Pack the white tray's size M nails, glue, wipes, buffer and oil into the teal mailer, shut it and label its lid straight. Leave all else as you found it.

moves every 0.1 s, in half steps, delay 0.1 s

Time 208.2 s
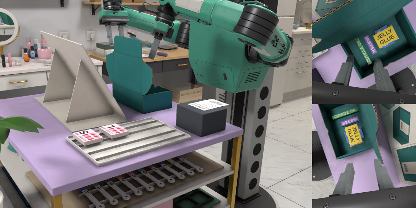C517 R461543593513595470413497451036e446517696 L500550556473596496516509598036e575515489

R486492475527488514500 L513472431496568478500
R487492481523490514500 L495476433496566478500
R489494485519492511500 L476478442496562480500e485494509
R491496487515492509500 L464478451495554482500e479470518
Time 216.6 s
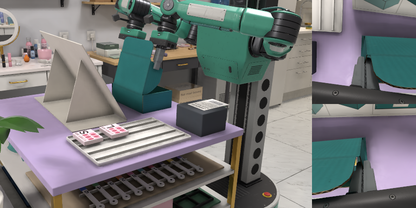C517 R473561590471593478438499578001e465505692 L502560550471593479443501582001e602518523

R529528516468518532500 L522528524479482543500e537514487
R527534520467506540500 L522534522473494544500e535522487
R523538520469500544500 L523540518467502544500e531530486
R521540518471496544500 L521542516465504542500
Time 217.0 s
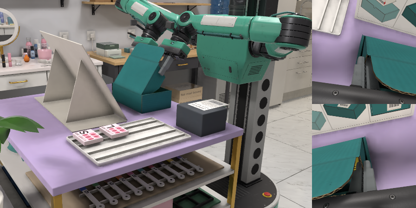C517 R478568593445573460443503582001e465504695 L507567554446574460438497578001e609522520

R517538513475496542500e500516470 L517540511467504538500
R513534511477496536500e501520464 L513536509471504534500
R510526507484496529500e500522468 L510528507478504526500
R508518507489496519500e500520478 L506520504483502517500
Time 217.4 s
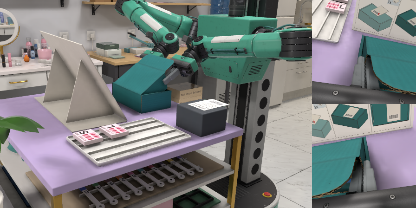C517 R481575595429548448441500581001e465508688 L510575556429549449441498581001e611531518

R504508504493498510500 L502510502489500507500
L500502502496500502500
R502498500500498500500
hold
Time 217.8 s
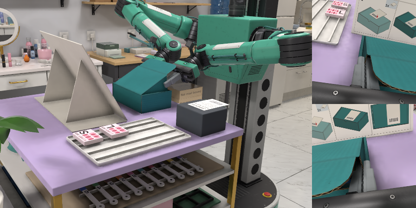C517 R481577595427544447441500581001e465510686 L510576556427544447441500581001e610533518

R502496500500498500521 L500498502500500500521
hold
hold
L500498500
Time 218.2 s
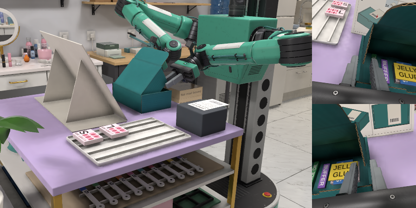C517 R481577595428544446440500580022e466509686 L510576557427544447441499581022e610533518

R504496504 L504496502
R515488513 L515486511
R524476524 L531474520
R521468536 L539464513
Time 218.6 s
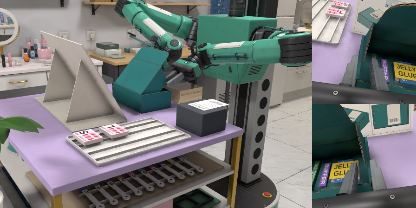C517 R484574597428544446440500580022e466508687 L513574558427544447441499581022e611532518

R509466545 L544458495
R486464555500500498500e491476570 L549452464e587478496
R465466564498500494538e486480601 L550448442500498496540e611478496
R463470559494500479500e483496623 L535454434505498490540e598480501
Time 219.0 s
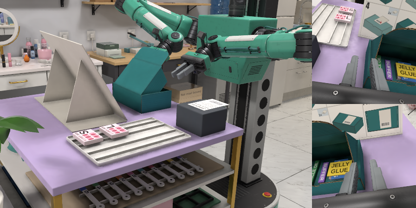C517 R481567608429545446440501580032e464504701 L523564552428545447441500581028e628528517

R471478544491498463500e484512629 L508462440513500481540
R480486523486496445500e491526622 L474474446522500470540
R490488505483496433500 L447482452529500458524
R496488498479496426500 L431486457534500452500
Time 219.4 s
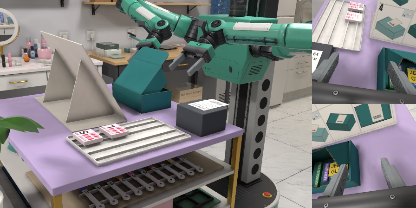C517 R477563613454564438446535577060e462508727 L517558538442570457441500581092e632521518

R500486496480496424500 L427486460536500451500
R502486494480496424500e501542570 L428488467536500451500
R504482494480496424500e502540558 L426490476536500451500
R504480494480496424500e500546548 L418498498535500455500
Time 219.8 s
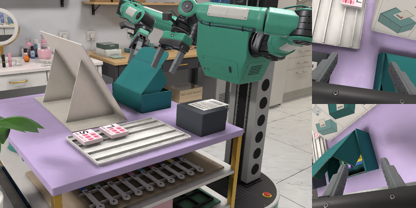C517 R477561612488569429469565569060e462517742 L503556532468592476441500581092e610514522

R502478496480496424500 L412510522531498458500
R500478494478496424500 L414522550524498468500
R500476496478496424500 L417528570518500475500
R500474496480494424500 L422532580513500481500
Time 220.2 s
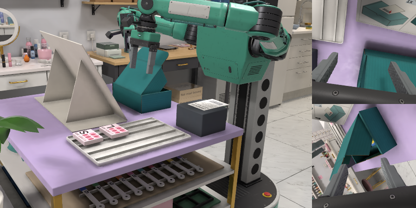C517 R476556611529550418514582556060e461530749 L482561543495600497441500581092e581515533

R500472496479494426500 L424534583511500483500
R500472494479496428500 L426536583511500483500
R505474488481496432500 L430536581513500483500
R516480475486496449500 L445538570511500487500
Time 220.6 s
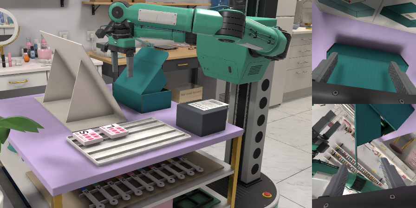C517 R475551610547522415549574546060e461546750 L468568558507600505441500581092e558520550

R529486460490496467500 L462544553507500490500
R537490457495498484500 L488552533
R535496462 L504556520
R522498478 L513550511
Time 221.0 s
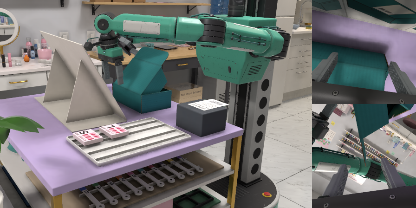C517 R481549602551511415559568544060e459551742 L463579567511599508441500581092e550526556

L511542509502500500500
L508524505
hold
hold
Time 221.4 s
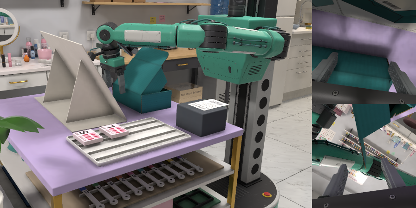C517 R481549602551511415559568544060e459551741 L464585568511599508441500581092e551529555

hold
hold
hold
L506498498
R504498500
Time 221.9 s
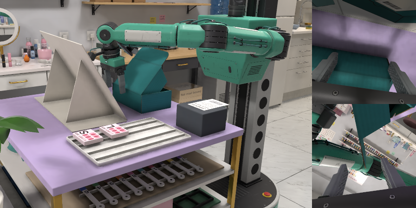C517 R481549602551511415559568544060e459551741 L464585568511599508441500581092e551529554

hold
hold
hold
R515500483 L508498503
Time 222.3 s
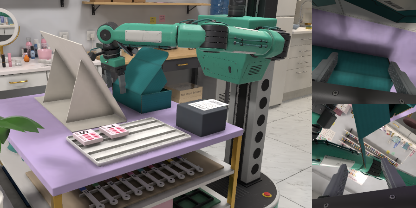C517 R482549602551511415559568544060e459551741 L465585568511599508441500581092e552529554

R531502466 L514498507
R537502459498500502500 L512498505
R533500464498500504460 L508498503500498500500
R520498479500500502460
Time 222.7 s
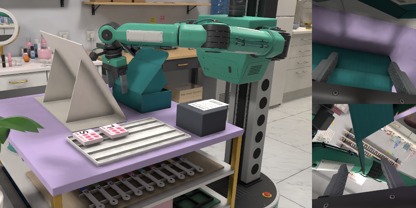C517 R488550594551511415558569544045e457551734 L466585569511599508440500580092e553529553

R508498495500500500460 L502498500
R502498500500500500465
hold
hold
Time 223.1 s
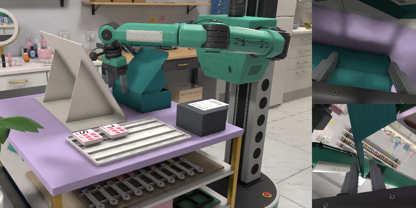C517 R488550594551511415558569544020e457551733 L466585569511599508440500580092e553529553

hold
L504498500
R504500500498500502500
R506502500491500513500
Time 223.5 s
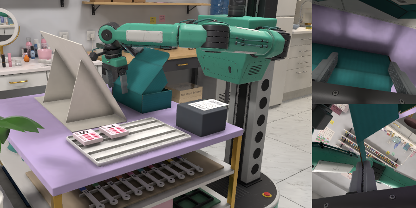C517 R488550593551510415558569543001e457551734 L466585569511599508440500580092e553529553

R508506503482500527500
R510512505471500542500
R512518507462500551500
R514522507458500555500
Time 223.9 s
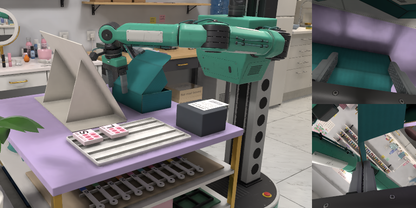C517 R490553595548506413532592524001e458559735 L466585569511599508440500580092e553529553

R512526507458500557500
R512528505458500557500
R508528501458500557500
R506528498458500557500
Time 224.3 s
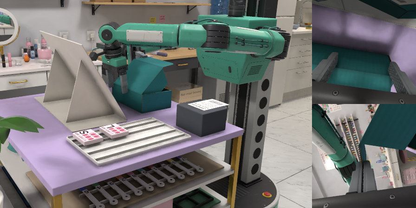C517 R491559596547499412497600498001e462575736 L466585569511599508440500580092e553529553

R502526498458500557500
R500524496458500555500
R496522494460500553500
R496516494469500542500
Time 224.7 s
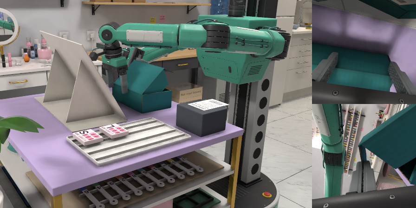C517 R490564595549493413459586469001e469591733 L466585569511599508440500580092e553529553

R498510496478500530500
R500504496487500517500
R502500498496500504500
R504492500509500487500
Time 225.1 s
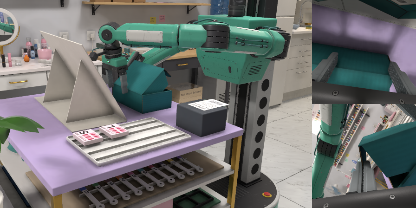C517 R490566595550490414449577461001e472596731 L466585569511599508440500580092e553529553

R506484502520500473500
R506478502531500460500
R506472502540500449500
R504470502544500443500
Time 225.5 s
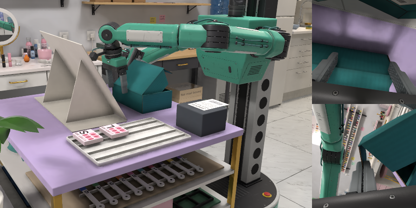C517 R490562595548495413472593479001e467585734 L466585569511599508440500580092e553529553

R502468500544500443500
R498468498542500443500
R496468496540500447500
R496474496533500458500
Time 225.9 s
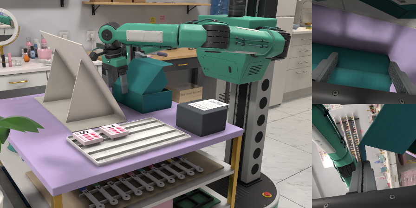C517 R490555595548502412512599509001e461569735 L466585569511599508440500580092e553529553

R498480498524500470539
R500488498513500483500
hold
hold
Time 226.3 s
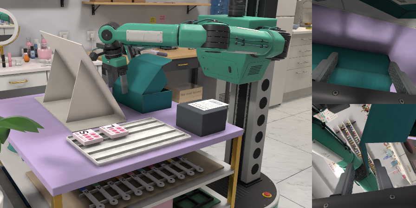C517 R489553594548505413527594520040e459563735 L466585569511599508440500580092e553529553

R504498500500500504525
R500496506499494518500
R493494514495488534500
R482490523494480556500
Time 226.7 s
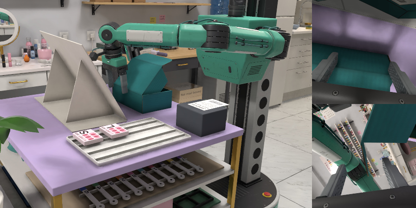C517 R488552596551509414514597519065e459561735 L466585569511599508440500580092e553529553

R478490528493474574500e492456497
R480486525492470586500
R487486515491468590500
R496482500489468591500
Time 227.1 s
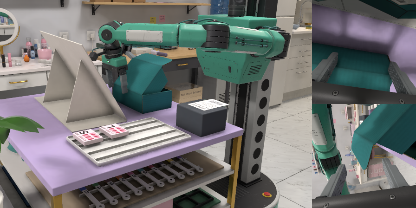C517 R483550601553540425447585508065e457551733 L466585569511599508440500580092e553529553

R503478488489468591500
R505476484489468591500
R503476484489468591500
R505478480489468591500e499438458
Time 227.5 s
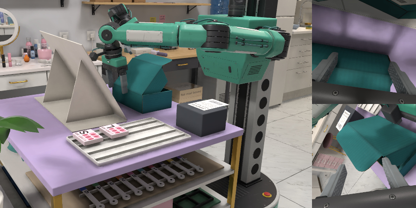C517 R484546598538562431410541487065e455539724 L466585569511599508440500580092e553529553

R508480477489468591500e503434456
R514484471489468591500
R516488467489468591500
R519488465490470585500
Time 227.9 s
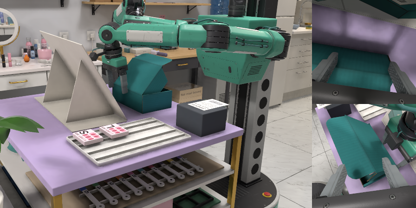C517 R485543592508572431410476464065e456527716 L466585569511599508440500580092e553529553

R518488467490474577500
R514490475493480562500
R509492485495486542500
R507496492496492522500
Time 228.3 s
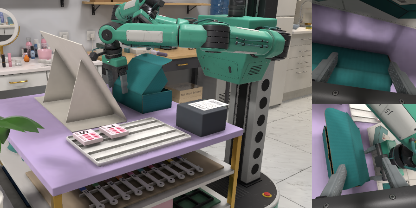C517 R488541586487567427436438455065e458520710 L466585569511599508440500580092e553529553

R504498498
R502498500500500500500
hold
R504500502
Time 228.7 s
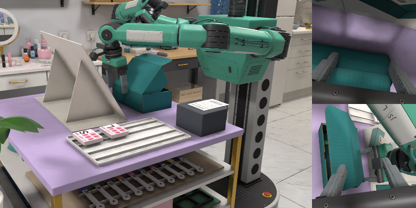C517 R488541586485566427439436454065e458520710 L466585569511599508440500580092e553529553

R508516507500502500500
R509532511500504500500e498510504
R515540513
R519538513
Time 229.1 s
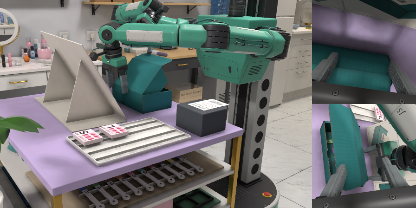C517 R490547588484566427438436455065e457522711 L466585569511599508440500580092e553529553

R523540514
R519542513502500498500
R517544511
R514544507
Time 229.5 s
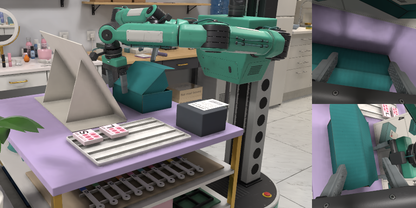C517 R493555590485567427437436455065e457526711 L466585569511599508440500580092e553529553

R502544498504500494500
R491542491509500489500
R481538485513500483500e499512490
R477530482516500477500
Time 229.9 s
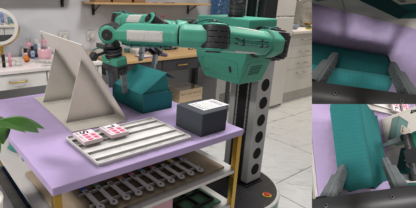C517 R491565589490572431433444451065e456531710 L466585569511599508440500580092e553529553

R477520482516500477500
R479514484518500477500
R481512487518500477500
R485512487520500473500
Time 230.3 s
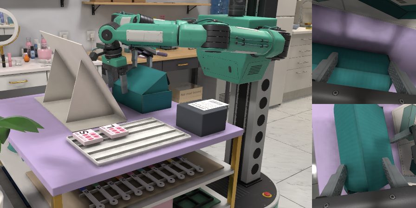C517 R487569586504581441425464445065e456532706 L466585568511599508440500580092e553529553

R491514491522500472500
R496514496520500471500
R502518500
R504522502500500500500
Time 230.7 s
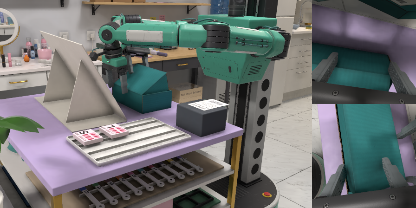C517 R485572584519585452420485442065e456535702 L466585569511599508440500580092e553529553

R512528507
R513528509
R510520507
R506508502
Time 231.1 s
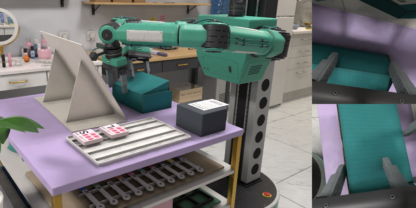C517 R487577586518585451420483442066e456537703 L466585569511599508440500580092e553529553

hold
hold
R510484505 L504478494
R515466509500502500500 L505456488
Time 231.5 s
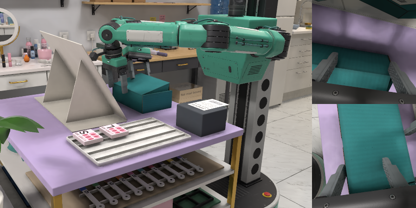C517 R487576586518585451420483442065e456537703 L466584568512599508440500580092e553528553

R514444505500504500500 L509438481498502502500
R508436499500508498460e505464492 L512438475498502502460
R507452486500522494460 L521458457498504502460
R510476479503538488460 L531482440496506504460
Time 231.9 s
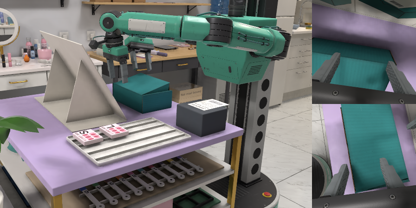C517 R489565585514585449414486452026e457530703 L469572561510599506442501582053e556523551

R514496469503554484465 L550498420492512505478e550488450
R515504463503564482500 L569500405485520507500
R514514469503558484500 L591494405481528511500
R512522479501544488500 L605490414477534514500
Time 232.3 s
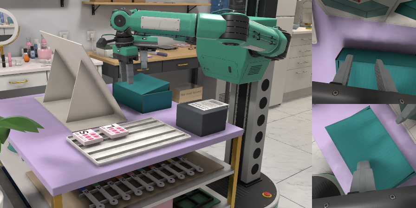C517 R491566579505585448401497486000e459526696 L482572544505600496453506588040e572520537

R507536490501526492500 L616484428473538516500
R504548498 L621480443469542518500
R502548500 L622478455466548520500
R502540502 L623478463464552519500
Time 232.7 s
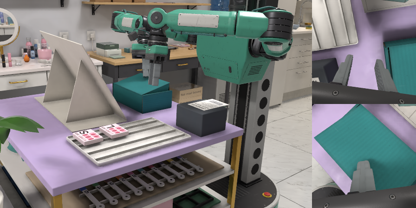C517 R492575577502585448400501498000e458530694 L506569531487596476480522596040e604517522

R500534502500502500500 L624480471462554519500
R500530502 L624484479462554521500e682528483
R500518502 L621488487460556521500e689542500
R502508502 L617490491460556521500
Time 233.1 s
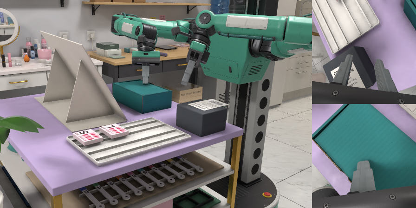C517 R492580577501585447400501499000e458533694 L532566526459583461512547587040e643522518

R500490502500498500500 L611498494460556521500
R498470502e502482500 L607502496462556523500
R486450503492492499500 L602508502462558521500
R471444508484484497500 L598510505462556521500
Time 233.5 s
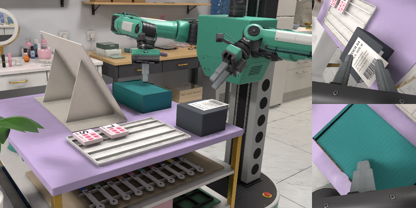C517 R491574577503584446400501496000e458530695 L555566524431562464534572560040e684541532

R445456512475472492500 L582514506464548519500
R429466515469462492500 L562516505471540516500
R423474514465460491500 L530524498479530510500
R429474513465462491500 L503530492485520507500e517508519
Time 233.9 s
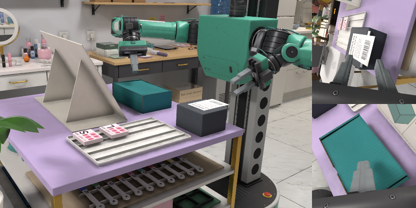C517 R476566580524568431405503469000e455541709 L568571525414545476538588530040e706551552

R445480510472470494500 L483532491494510504500
R465484509480480497500 L475526492498504502500
R485492507490488497500 L484516499
R496496506
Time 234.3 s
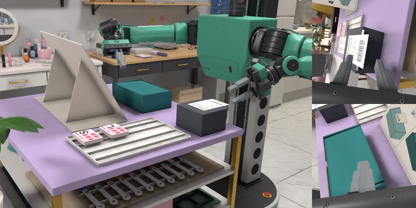C517 R469564581536559428410501457000e455549713 L564576523413544478537589527040e704551549

L502498502
hold
R500498502
hold
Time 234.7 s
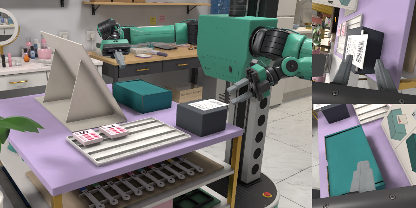C517 R469564581536559428410501456000e455550713 L564576523413544478537589528040e704551549

L498496504
R500498504 L498496506
hold
hold
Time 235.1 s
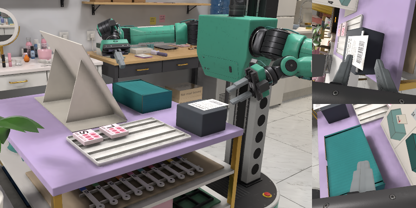C517 R469564581536559428410501456000e455550713 L563576524413544478537589528040e703551549

L500498502
hold
L494500500
L481508491
L467512486
L461508485
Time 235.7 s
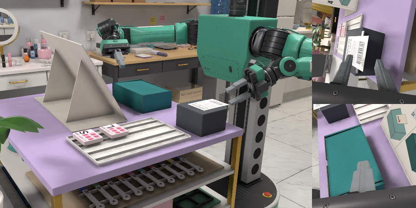C517 R469564581536559428410501456000e455550713 L561577522413544478537589528040e700549545

L467500489500498500460
L482496497
hold
L502496504500500500500
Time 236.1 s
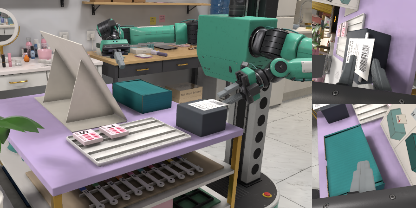C517 R469564581536559428410501456000e455550713 L555578520413544477537589528002e695547540

L504500504
hold
R500498502 L504500504
L504484504
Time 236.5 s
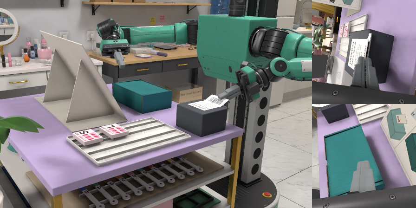C517 R469564581536559428410501456000e455550713 L555577519412542477536589527000e695547541

L502466504
L500450502
L496440500
L490430499
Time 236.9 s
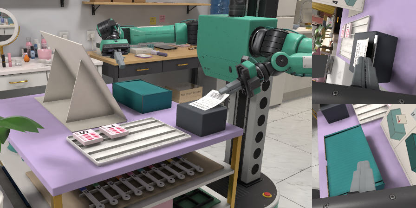C517 R469563581536559428410501456000e455550713 L555570519413544477537588528000e695547540

L481430509
L466446528
L448468548
L427486569
